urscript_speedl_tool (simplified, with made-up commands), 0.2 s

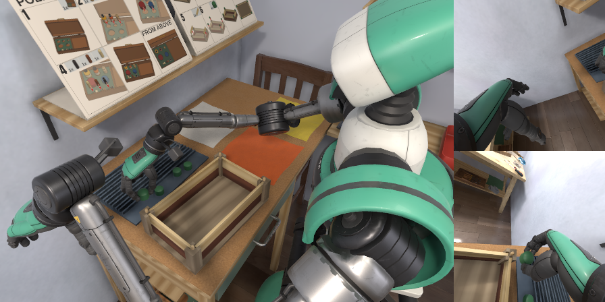R -232 647 580, 2 100 -3, -90 0 -44, 21, tips 15 29 124, 24 66 125, 6 65 125, -10 43 56, -22 42 51. L -288 474 316, 0 100 0, 94 0 -33, 96, tips 15 12 123, 21 -106 124, 4 -106 125, -13 -107 122, -28 -104 102. Base. Camera 1585, 0 65 76, 100 0 0

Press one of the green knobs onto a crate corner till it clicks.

right: speedl(in_tool([0.081, 0.015, 0.014, -0.02, -0.01, 0.07]), a=5)
right: rq_move(239)
right: set_thumb([0.000, 0.000, 0.000])
right: set_index([0.000, 0.000, 0.000])
right: set_middle([0.000, 0.000, 0.000])
right: set_ring([0.000, 0.000, 0.000])
right: set_little([0.000, 0.000, 0.000])
left: speedl(in_tool([0.000, 0.000, 0.000, 0.00, 0.00, 0.00]), a=5)
left: rq_move(0)
left: set_thumb([0.000, 0.000, 0.000])
left: set_index([0.000, 0.000, 0.000])
left: set_middle([0.000, 0.000, 0.000])
left: set_ring([0.000, 0.000, 0.000])
left: set_little([0.000, 0.000, 0.000])
set_base([0.000, 0.000, 0.00])
